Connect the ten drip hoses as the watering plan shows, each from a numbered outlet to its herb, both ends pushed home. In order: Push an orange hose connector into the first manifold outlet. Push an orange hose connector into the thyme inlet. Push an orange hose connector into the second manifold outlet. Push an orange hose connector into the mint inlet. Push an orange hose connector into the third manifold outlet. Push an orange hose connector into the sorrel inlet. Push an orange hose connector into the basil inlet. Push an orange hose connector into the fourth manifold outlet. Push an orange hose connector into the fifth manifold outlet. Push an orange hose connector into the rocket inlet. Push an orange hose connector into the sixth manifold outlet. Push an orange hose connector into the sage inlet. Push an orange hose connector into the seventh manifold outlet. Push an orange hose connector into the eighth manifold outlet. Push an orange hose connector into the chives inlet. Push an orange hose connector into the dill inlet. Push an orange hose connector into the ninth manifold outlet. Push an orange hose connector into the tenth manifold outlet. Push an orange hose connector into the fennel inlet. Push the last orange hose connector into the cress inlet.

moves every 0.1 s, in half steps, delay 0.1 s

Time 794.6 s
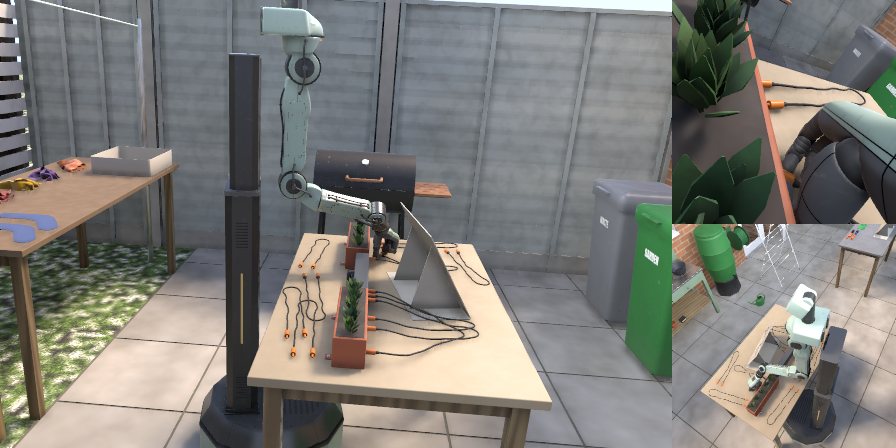C517 R560698787492599507563500578001t522540628i525568630m508552583r487549574e469614744

R500468500m500500496r500501497
R500468500
R500474500m500501497r500501497
R500482500
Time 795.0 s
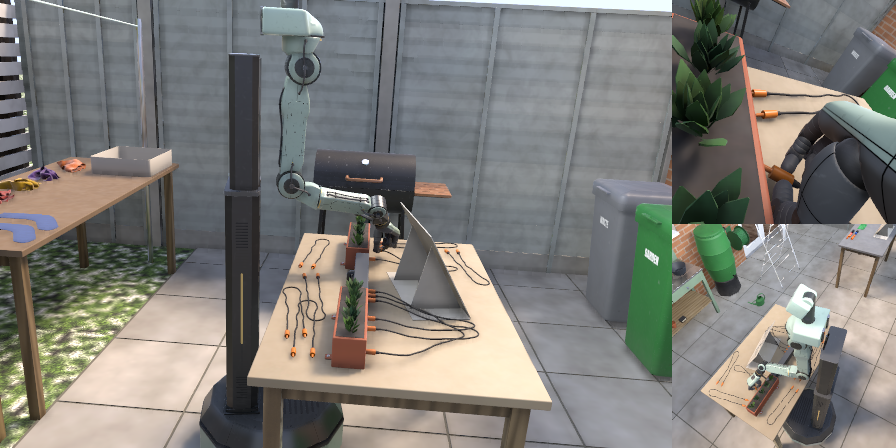C517 R560692787492599507563500578001t522540628i525568630m508552578r487550570e467614743

hold
Rm500501499r500502499
R502500500
hold
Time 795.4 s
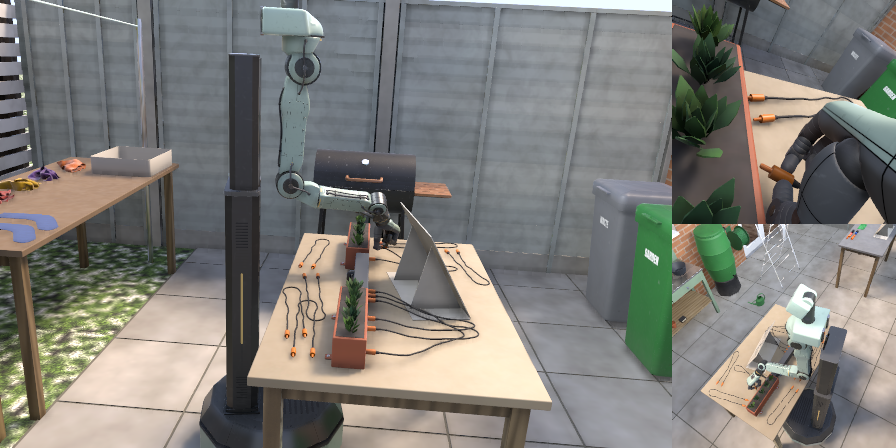C517 R560689787492599507563500578002t522540628i525568630m508554576r487551568e466614743

hold
R500484486
R498466468498498500500
R492462443498496500500
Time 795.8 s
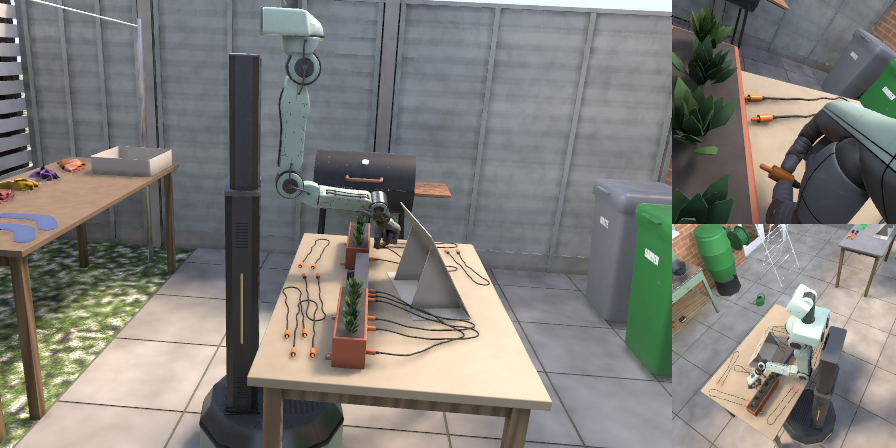C517 R560687785492599507562500578002t522540628i525568630m508554576r487552568e466614743

R489468420498496500500
R487472402496494502500
R486474392494492503500
R484476388494492503500
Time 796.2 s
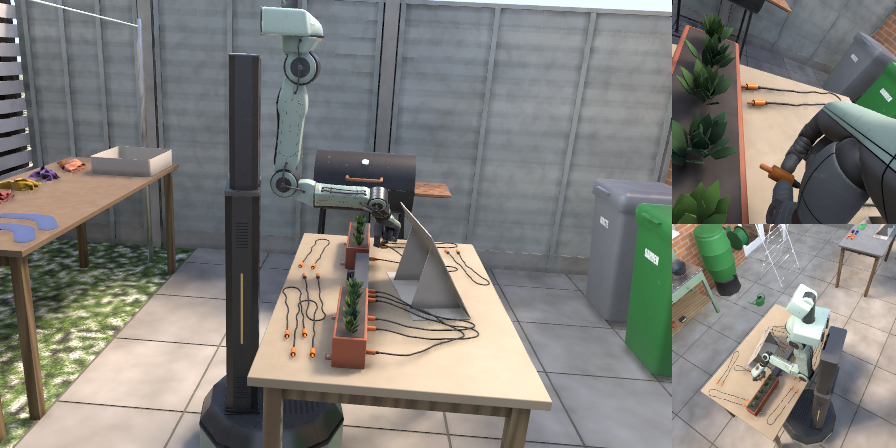C517 R557679766492600505559501581002t522540628i525568630m508554576r487552568e463613746

R483480385492492503500
R481484385489490505500
R481486385489490505500
R481488385487490505500
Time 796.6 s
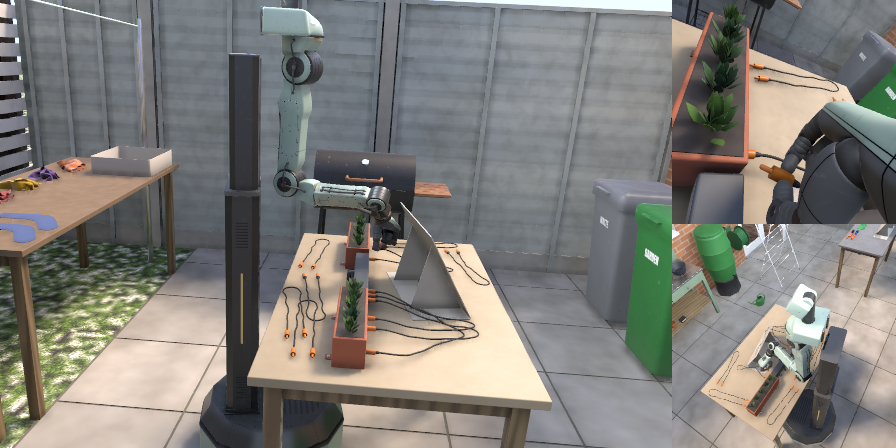C517 R553675741491600500554505584002t522540628i525568630m508554576r487552568e467614748

R481488385487488507500
R481490385485484508500
R483492383483482506500
R489494384481480508500
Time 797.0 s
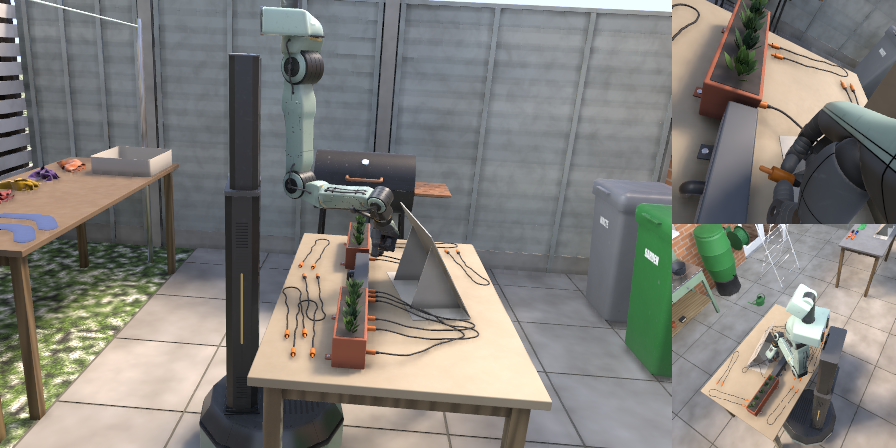C517 R548673715489599490545514588002t522540628i525568630m508554576r487552568e476614744

R498502389477476509500
R516530407475468509500
R532560433477464509500
R528574465483472506500
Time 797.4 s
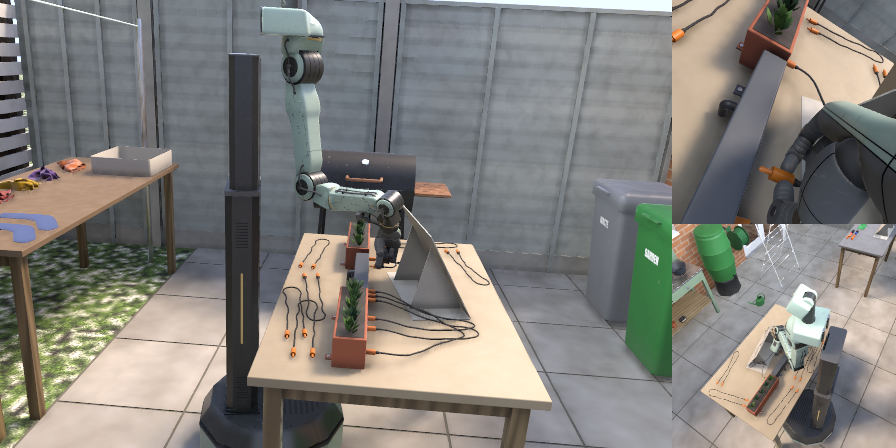C517 R549677692488595473525529592002t521540628i525568630m508554576r487552568e486613735

R513572487488484503500
R500558500492490501500
R496538502496494500500
R498520502t502509496i502491496
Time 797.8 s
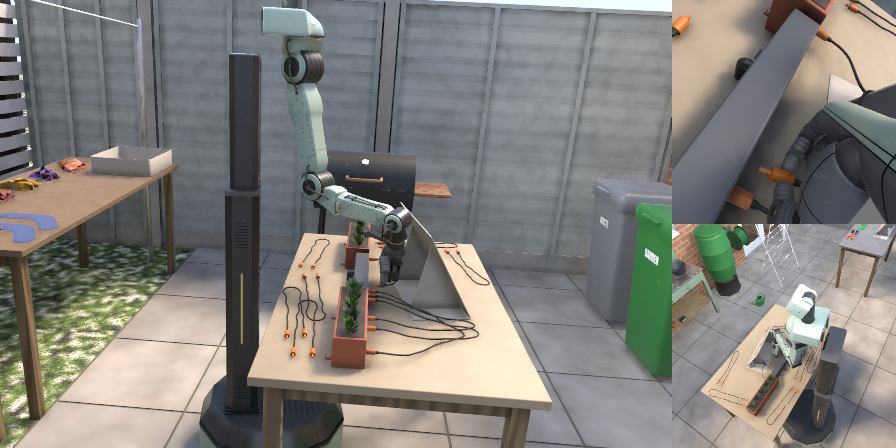C517 R552691689489593464513537592002t521540628i525568630m508554576r487552568e492612731

hold
R500502500
hold
hold
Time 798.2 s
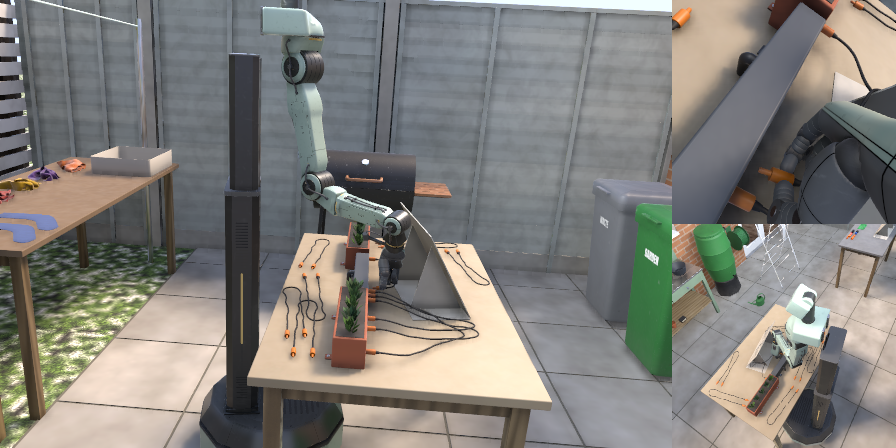C517 R552692689489593464513537592002t521540628i525568630m508554576r487552568e492612732

hold
hold
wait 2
R496498500498506498500
R490496501498514496500
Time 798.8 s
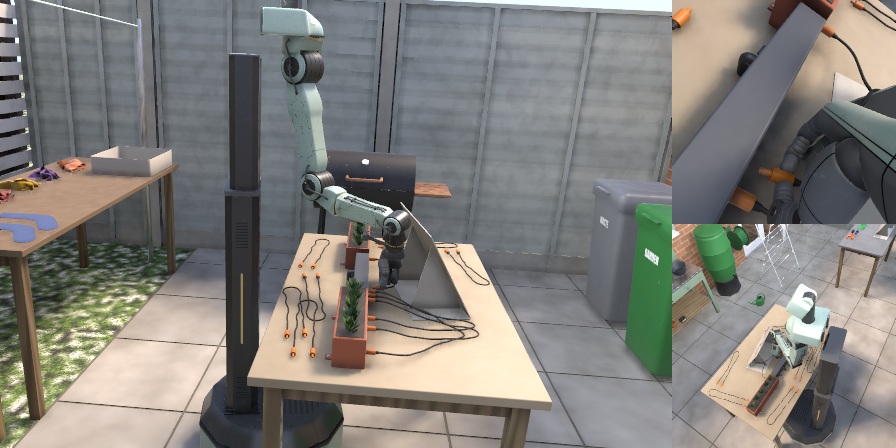C517 R552692689489593464513537592002t521540628i525568630m508554576r487552568e492612732

R488496501501518494500
R488498501501516494500
R490500501
R490500501
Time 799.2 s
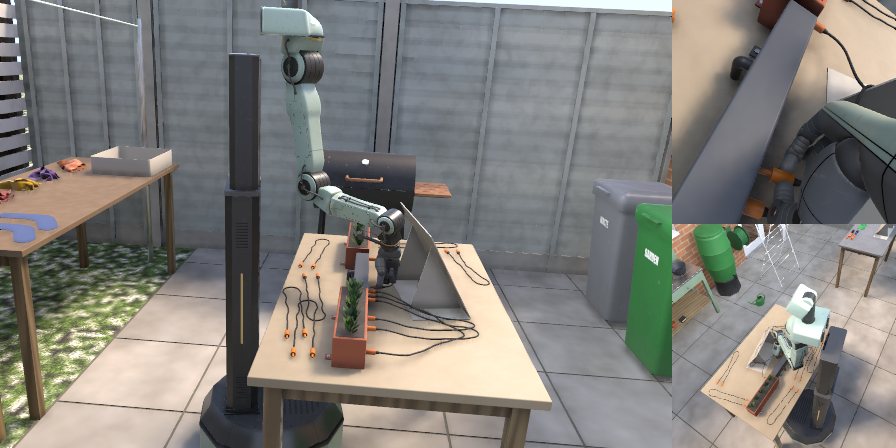C517 R550692689489593465525537590002t521540628i525568630m508554576r487552568e488613734

R490500499500502500500
R490502499
R492502499
R496502500
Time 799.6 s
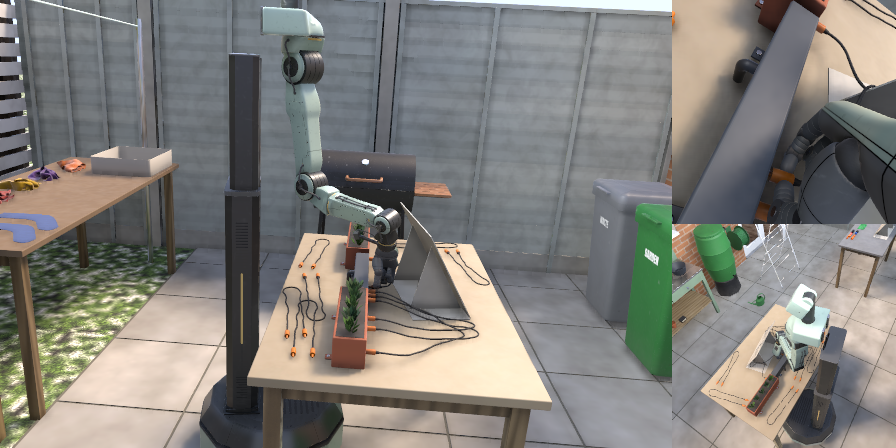C517 R547692689489593465526536589002t521540628i525568630m508554576r487552568e486613735

hold
hold
hold
R494502497500502498500t503515493i502486492m500500501r500499501
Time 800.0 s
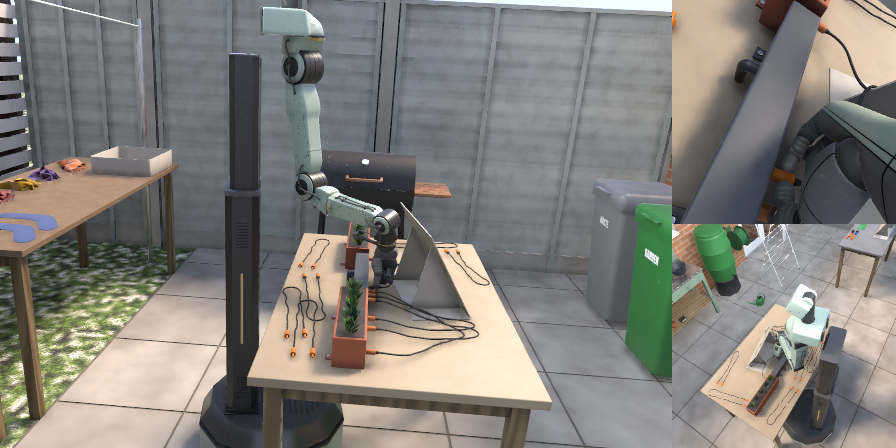C517 R547692689489593465526537589002t521540628i525568630m508554576r487552568e486613735

R490502497498506498500t504522488i503479487
R488502499498508498500t505523488i504478486
R486502498500508496500r500500499
R484502498500508496500m500500499
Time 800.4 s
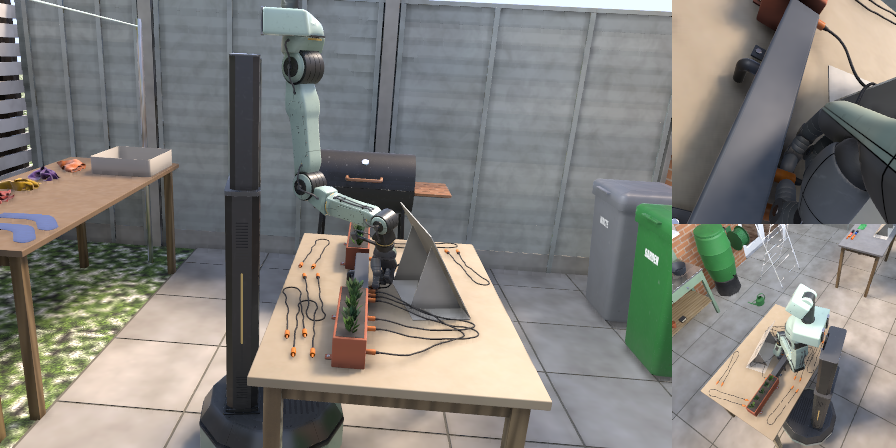C517 R546692689489593465530537588000t520542627i526568630m508554577r487551568e484613736

R484500498500510496500
R482502500500510498500
R480502500500508498500
R476504499
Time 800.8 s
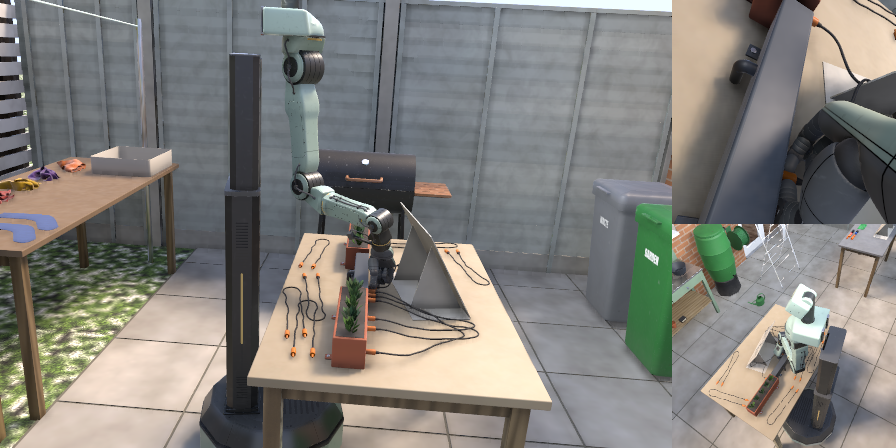C517 R545692689489593466537536586000t519543627i525568630m508554576r487551567e482614738

R474504501
R474504501
R476502499
hold
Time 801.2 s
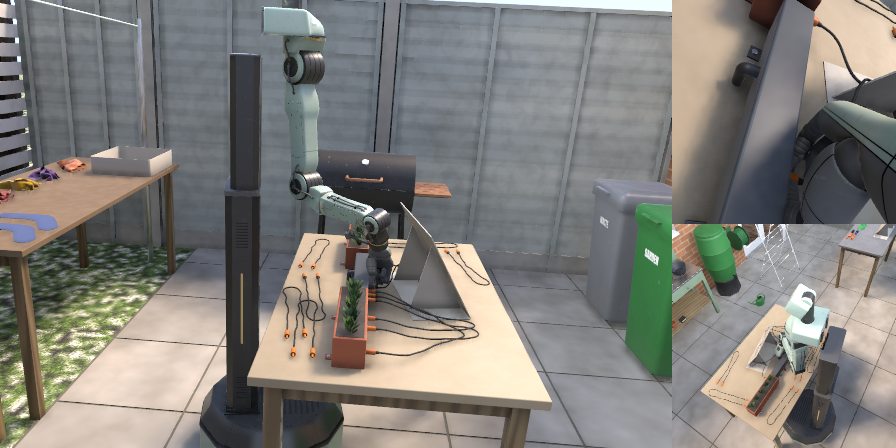C517 R543692689489593466539536585000t516544627i525568631m508554576r487551567e481614739

hold
hold
hold
R496502500t505511495i503487494
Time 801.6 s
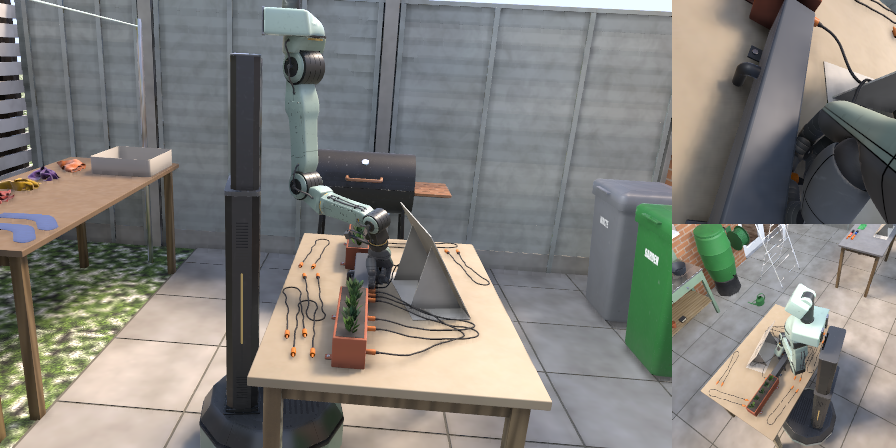C517 R543692689489593466539536585000t516544627i524568631m508554576r487551567e481614739

R508500503t500499500i500499500
R508500501i499500500
Ri498501499
R506498499t500500499i499501499
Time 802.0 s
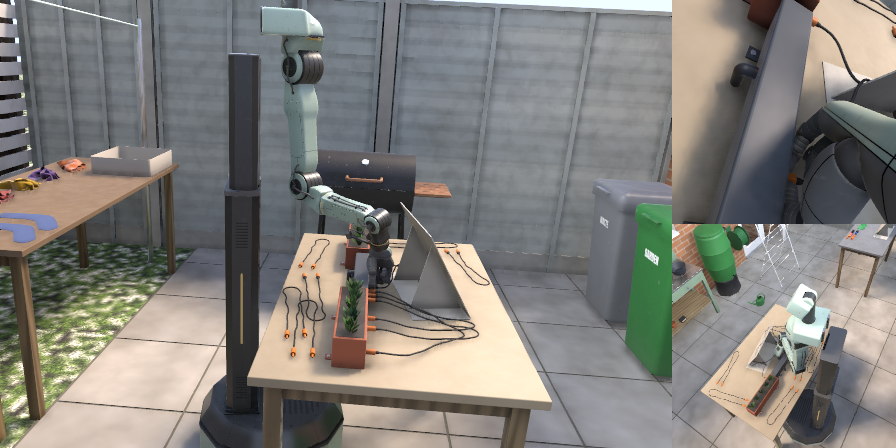C517 R544692689488593466539536585001t516541628i525569631m508554576r487551567e481614738

R506496501
R506488505t500496500i499504500m500500501r500500501
R503476508t503495501i499506500m500499506r500498506
R504462515t504496502m500499507
